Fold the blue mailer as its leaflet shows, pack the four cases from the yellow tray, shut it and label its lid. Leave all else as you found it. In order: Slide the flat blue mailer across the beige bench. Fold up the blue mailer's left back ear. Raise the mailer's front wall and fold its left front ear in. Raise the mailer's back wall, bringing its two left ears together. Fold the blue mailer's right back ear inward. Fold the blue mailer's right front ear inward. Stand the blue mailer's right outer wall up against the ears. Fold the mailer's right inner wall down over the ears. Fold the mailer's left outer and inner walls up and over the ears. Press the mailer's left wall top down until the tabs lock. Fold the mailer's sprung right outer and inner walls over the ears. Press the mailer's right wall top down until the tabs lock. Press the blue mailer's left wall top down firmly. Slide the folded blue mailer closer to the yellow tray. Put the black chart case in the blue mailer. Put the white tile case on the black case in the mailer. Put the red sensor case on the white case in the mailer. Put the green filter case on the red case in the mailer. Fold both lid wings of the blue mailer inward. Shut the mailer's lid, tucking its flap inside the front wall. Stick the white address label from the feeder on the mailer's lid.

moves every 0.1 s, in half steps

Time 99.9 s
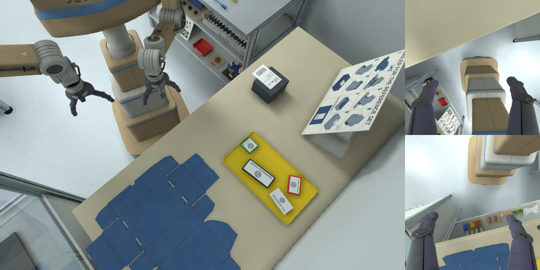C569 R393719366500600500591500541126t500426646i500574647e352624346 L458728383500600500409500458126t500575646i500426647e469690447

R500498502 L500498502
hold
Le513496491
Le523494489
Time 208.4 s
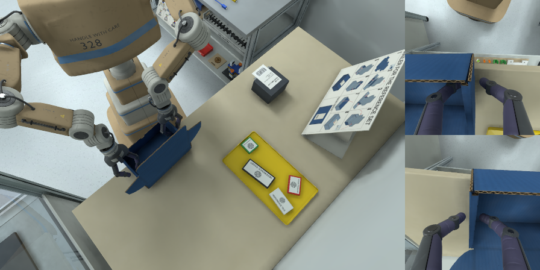C569 R430749311529592472569500573023t500480646i500520647e363655332 L468757358511598481568507573023t500520646i500480647e492659404

R495498505t500506500i500494500 Lt500495500i500505500
R498498504t500506500i500494500 Lt500495500i500505500
Rt500506500i500494500 Lt500495500i500505500
Rt500506500i500494500 Lt500495500i500505500
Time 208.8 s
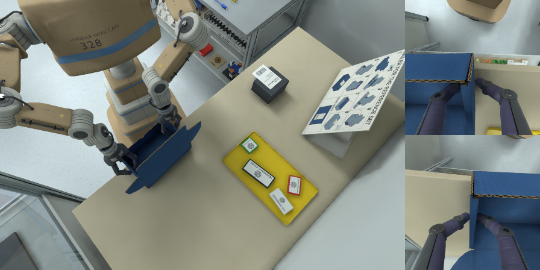C569 R429749311529592472569500573008t500488647i500512647e362655332 L468757358511598481568507573010t500513646i500486647e492659404

Rt500501499i500498499 Lt500495500i500505500
R503498506500502500500t500511495i500483492 L505498505500504500500t500499499i500502499
R520498522500510500500t500521488i500469481 L537498508500512500500t500489495i500517492
R539496541498520500500t500528483i500461473 L571498510500520500500t500480489i500531482
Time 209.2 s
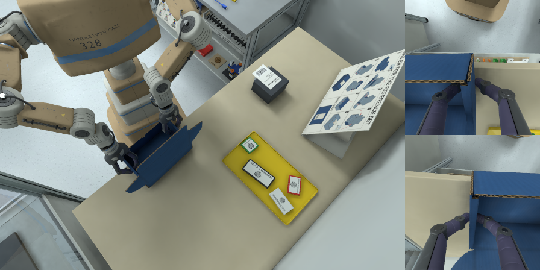C569 R431749313529592472571499570003t500490646i500510646e365656333 L471757359510598481571507570005t500511646i500489646e495659405

R552496552498526500500i500462474 L591498513500526502500t500473484i500538474e562484536
R555498559500528500500 L595498513500528502500i500537475e566486542
R552498554500528500500 L587496512498526500500i500537475e563502544
R546498550500524500500 L573498511500524500500e552510538
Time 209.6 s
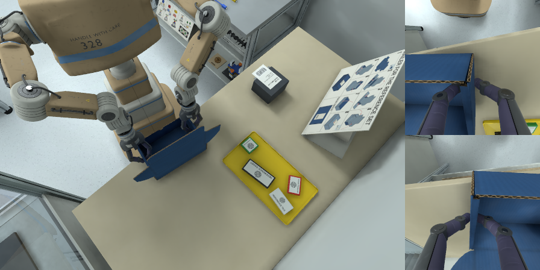C569 R442750324522591466584500555002t500491645i500510646e380658340 L490757361505598479584507554002t500509645i500490646e509657414

R536496538500518500500 L558496505500518500500e531504526
R521498525500512500500 L536498504500512500500e514504514
R509496511 L516496502e504502504
Le502504500
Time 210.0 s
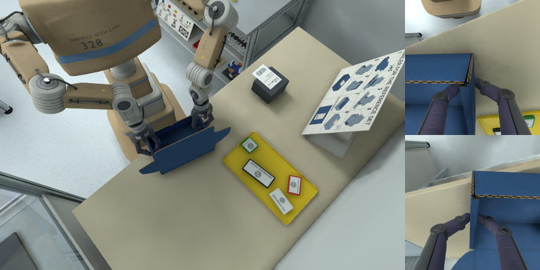C569 R448749330519592464589500546002t500491645i500510646e389660346 L500757362503598478589508546002t500509645i500490646e514657419

R498496502
R498496502
hold
hold
R496498500 L496496500
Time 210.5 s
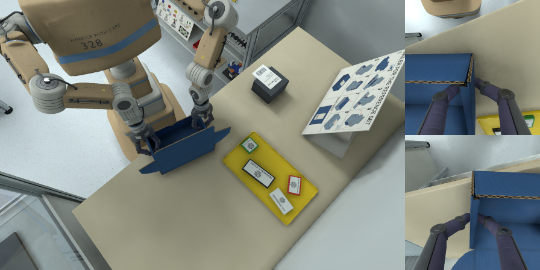C569 R448749330519591464589500546002t500491645i500510646e389659346 L500757362503598478588508546002t500509645i500490646e514657419

hold
L496496500
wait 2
Rt500520489i500470482 Lt500480490i500530483
Rt500507497i500489496 Lt500493497i500511496
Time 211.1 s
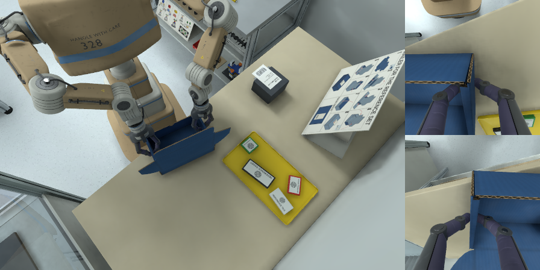C569 R448749330519591464589500546003t500491645i500510646e388660346 L500757361503598478588507546002t500509645i500490646e514657419

Rt500499500i500501500 Lt500501500i500499500
Rt500497500i500503500 Lt500503500i500497500
Rt500496500i500505500 Lt500504500i500495500
Rt500483500i500517500 Lt500517500i500483500
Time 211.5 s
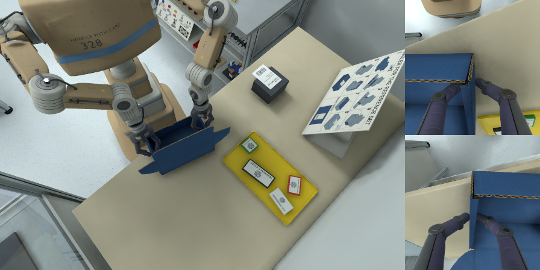C569 R448749330519591464589500546010t500487646i500513646e389660346 L499757361503598478588508546010t500513646i500486646e514657419

Rt500474500i500526500 Lt500529500i500472500
Rt500479500i500521500 Lt500528500i500473500
Lt500517500
Lt500506500
